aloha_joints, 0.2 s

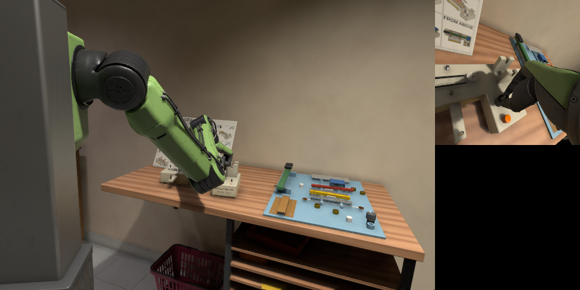R joints 23 34 93 -98 57, 531 -461 912, 0 -2 -100, 41 -91 1, 0, tips 16 37 124, 16 56 126, 7 45 63, -10 43 56. Torso joints 707. Base. Camera -517 -275 1235, 97 -15 -20, -15 -99 4
[0.405, 0.598, 1.627, -1.710, 0.990, 0.00, 0.016, 0.037, 0.124, 0.016, 0.056, 0.126, 0.007, 0.045, 0.063, -0.010, 0.043, 0.056, 0.707, 0.000, 0.000, 0.000]

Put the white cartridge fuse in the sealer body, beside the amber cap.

[0.405, 0.598, 1.627, -1.710, 0.990, 0.00, 0.017, 0.037, 0.124, 0.016, 0.055, 0.126, 0.006, 0.045, 0.063, -0.010, 0.042, 0.056, 0.707, 0.000, 0.000, 0.000]
